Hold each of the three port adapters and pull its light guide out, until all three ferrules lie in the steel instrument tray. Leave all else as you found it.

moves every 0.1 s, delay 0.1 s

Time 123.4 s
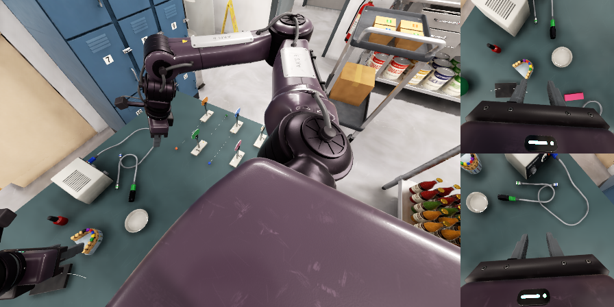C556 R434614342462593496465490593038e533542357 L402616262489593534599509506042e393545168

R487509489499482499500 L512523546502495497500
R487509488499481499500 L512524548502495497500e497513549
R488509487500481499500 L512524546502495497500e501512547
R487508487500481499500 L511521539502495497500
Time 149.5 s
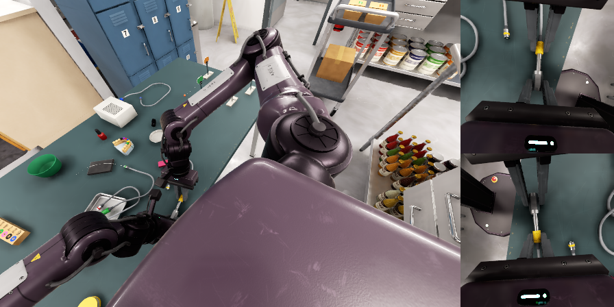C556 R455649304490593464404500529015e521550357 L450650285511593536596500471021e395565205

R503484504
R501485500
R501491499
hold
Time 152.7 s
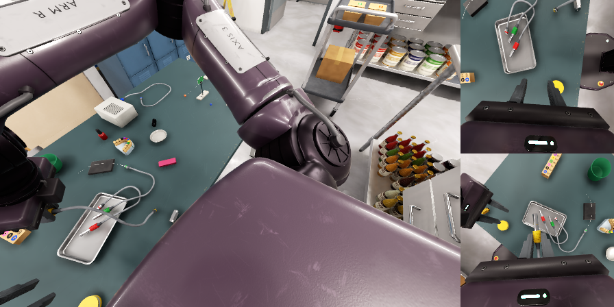C556 R405590273463593494477497597015e480516334 L394618239505593538586515451042e406546143

R498536494498506500500 L488497490
R496539496498504500500e486519495 L495498496
R492541496499503500500e485520494
R487543496499502501500e483523491
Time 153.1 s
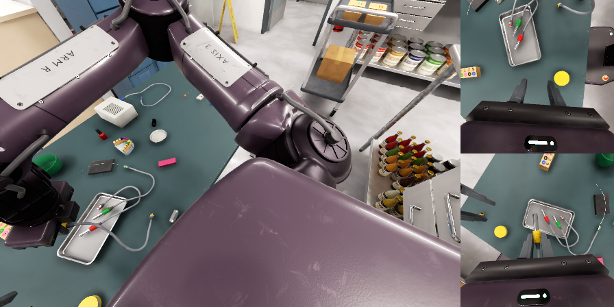C556 R402606270463593495485500599015e473524331 L388617235504593538585517449042e408546139

R482544496499502501500
R478545496
R477544496
R479539497e484523482
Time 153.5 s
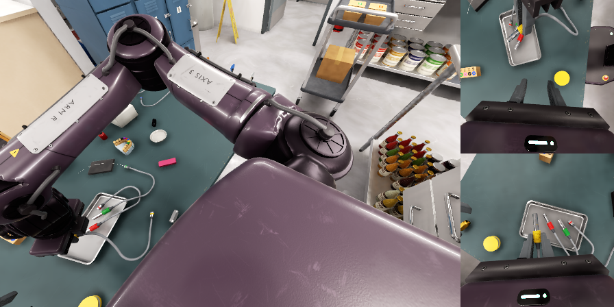C556 R392629268463593495488500599015e464538324 L388618235504593537585517449042e409546139

R482532498
R488521499
R494512500
R497505500
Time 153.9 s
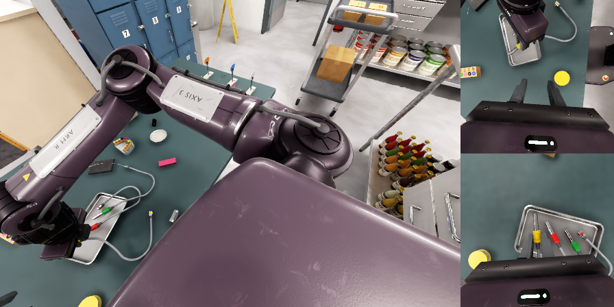C556 R387639268463593495488500599015e460543320 L389618235504593537585517449042e409546139

hold
hold
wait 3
R502498501 L502499501
hold
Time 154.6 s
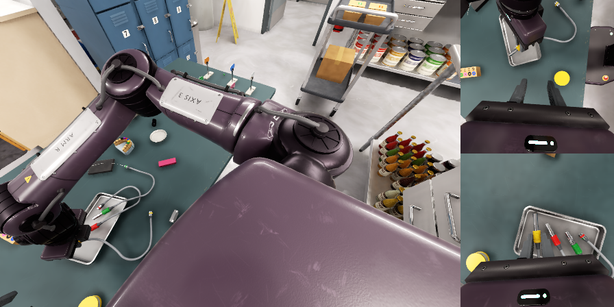C556 R386640268463593495487500599015e460545319 L388617235504593537585517449042e409546139

hold
hold
R502503501
R503509501
R503515501
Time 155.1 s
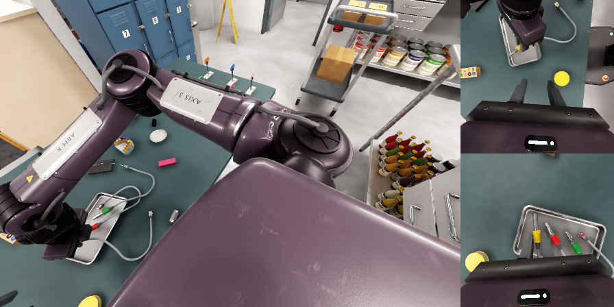C556 R386641268463593495487500599015e460545320 L389617235504593537585517449042e408546139

R504519500501499500500
R504516500
R503509500500500500500
R502504501
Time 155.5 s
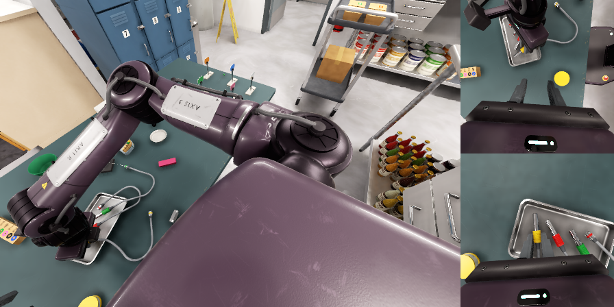C556 R387648268463593495487500599015e459549319 L389617235504593537585517449042e409546139

hold
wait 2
R501499500500500500510
hold
hold
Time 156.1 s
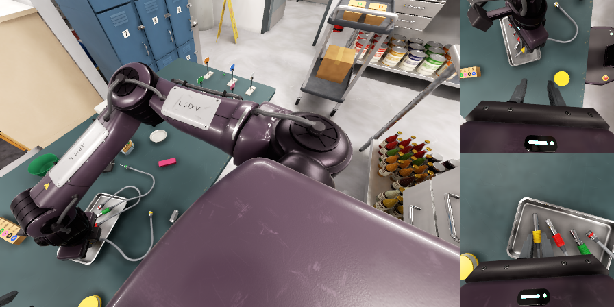C556 R387649268463593495487500599015e459550319 L389617235504593537585517449042e408546139

hold
hold
hold
R502496500
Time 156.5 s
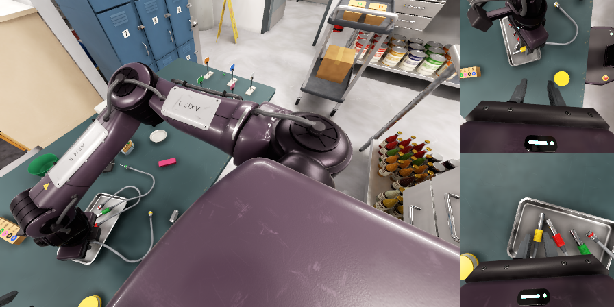C556 R387649268463593495487500599025e459550319 L389617235504593537585517449042e408546139

R502492500
R503483501e500489501
R505472501e503481504
R505465501e504479505
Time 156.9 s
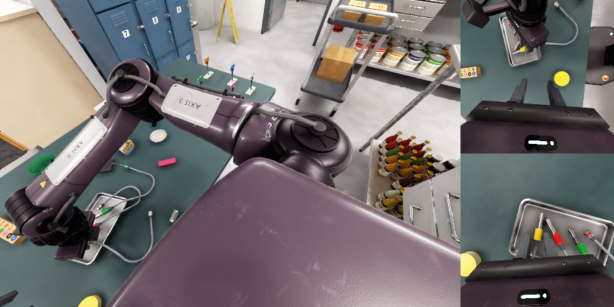C556 R388644268463593495487500599025e460545320 L389617235504593537585517449042e409546139

R504462500
R503462500500500500540
R502465500500500500540
R501472501500500500540
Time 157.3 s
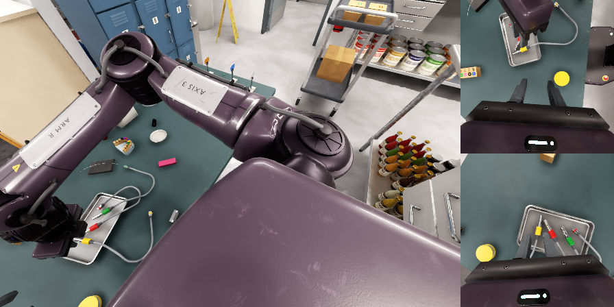C556 R389630268463593495487500599025e462538322 L389618235504593537585517449042e408546139

R501481501501500500540
R501490500
R501496499500500500500
R501499500
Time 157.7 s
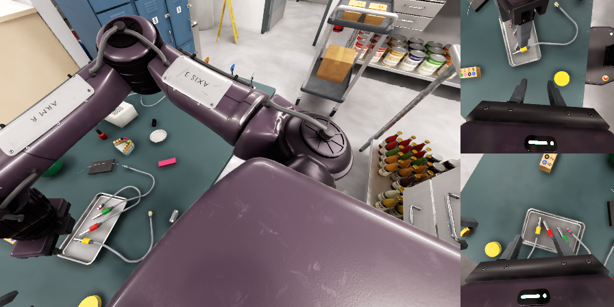C556 R389621268463593496487499599065e463534323 L389618235504593537585517449042e408546139

hold
hold
hold
hold
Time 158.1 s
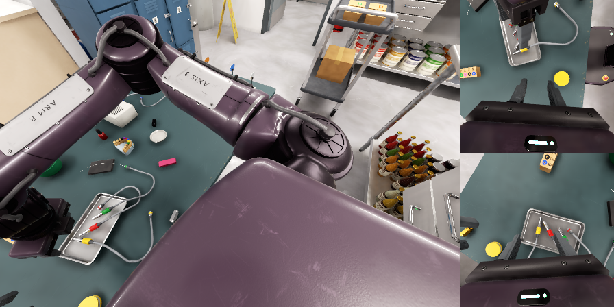C556 R389621268463593496487499599070e463534323 L389618235504593537585517449042e408546139

hold
hold
hold
hold
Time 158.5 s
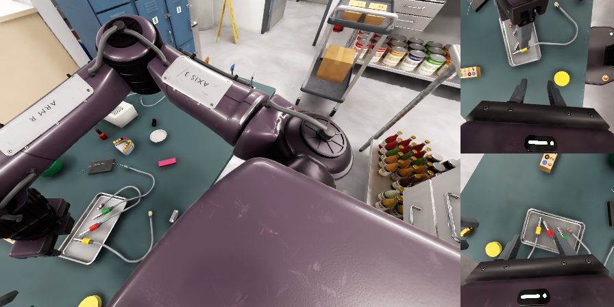C556 R389621268463593496487499599070e463534323 L389618235504593537585517449042e408546139

done
